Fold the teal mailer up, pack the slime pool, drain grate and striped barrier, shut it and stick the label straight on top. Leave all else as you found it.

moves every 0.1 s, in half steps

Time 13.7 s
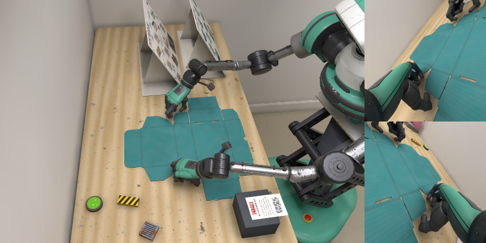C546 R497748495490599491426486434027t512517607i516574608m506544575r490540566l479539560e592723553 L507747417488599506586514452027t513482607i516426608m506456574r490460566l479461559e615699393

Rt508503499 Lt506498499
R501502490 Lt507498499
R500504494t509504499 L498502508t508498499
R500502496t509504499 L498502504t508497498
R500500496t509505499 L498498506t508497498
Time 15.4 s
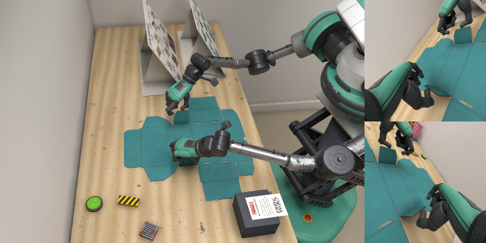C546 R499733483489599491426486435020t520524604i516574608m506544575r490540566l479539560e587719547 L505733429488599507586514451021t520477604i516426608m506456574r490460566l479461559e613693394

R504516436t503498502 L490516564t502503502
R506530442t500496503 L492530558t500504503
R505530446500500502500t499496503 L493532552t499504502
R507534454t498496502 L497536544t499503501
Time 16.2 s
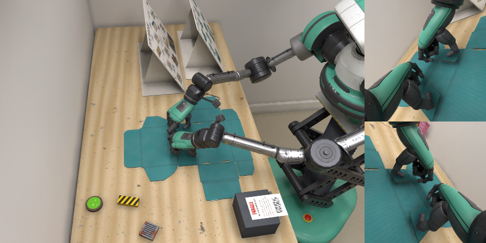C546 R500744467490599491425486435026t518518607i516574608m506544575r490540566l479539560e587721538 L504744444488599507587514452026t518482607i516426608m506456574r490460566l479461559e610697403

hold
Lt500499500
Lt501499500
R500494500 L500494500
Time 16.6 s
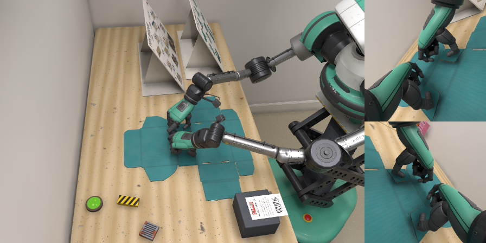C546 R500744468490599491425486435026t517518607i516574608m506544575r490540566l479539560e587721538 L504743444488599507587514452026t518481606i516426608m506456574r490460566l479461559e610697403

R500464500 L500464500e497480488
R500430500t500501500 L500430500
R500420500 L500420500t499499500
R500430500 L500432500t498499500
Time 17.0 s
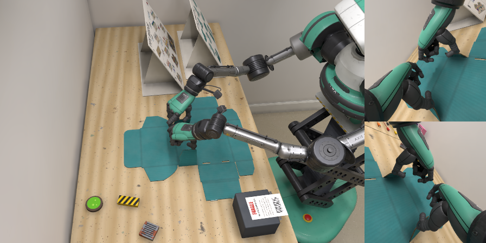C546 R500731467489599491426486435025t517519607i516574608m506544575r490540566l479539560e584718537 L504731444488599507586514452025t518481606i516426608m506456574r490460566l479461559e609692401

R500452502t499500500 L500452500t498500500
R500470500t499500500 L500468500
R500484500 L500484500
hold
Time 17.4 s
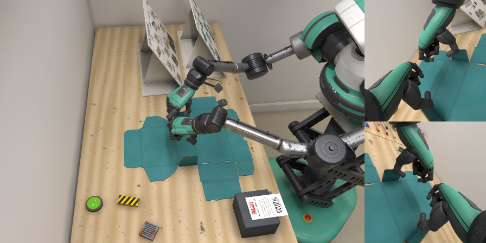C546 R500725468490599491426486435025t516519607i516574608m506544575r490540566l479539560e582715536 L503725444488599507587514452025t517481606i516426608m506456574r490460566l479461559e608689400

L500498500
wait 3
Lt500500501i500499502m500500501
R500498500 Lt501504508i500493510m499500512r500500503l500500501
Lt501514516i501481517m498489533r499498527l501502514
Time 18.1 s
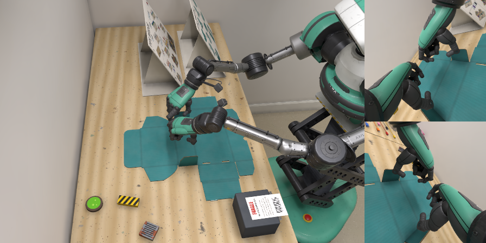C546 R500725468490599491426486435025t516519607i516574608m506544575r490540566l479539560e582715536 L503725444488599507587514452027t517482609i516423612m506457577r490460566l479461560e608689400

Lt499525516i502477514m498459547r498472551l499491538
Lt498525508i504481506m499445538r496446550l494460546
Lt499516501i504492501m500456517r499437527l492434526
Lt499508498i503495498m500477501r500465506l493450507
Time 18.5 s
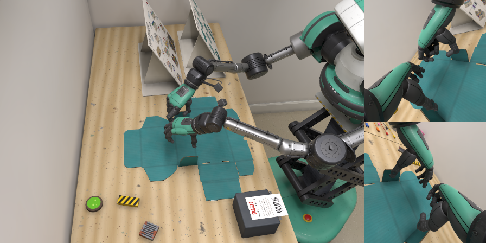C546 R500725468490599491426486435025t516519607i516574608m506544575r490540566l479539560e582715536 L503725444488599507586514452092t516509624i520398625m504406627r487412624l474425609e608689400

Lt499503499i501497499m500488499r501484498l499474495
Lr500493498l501493497
Ll501495497
hold
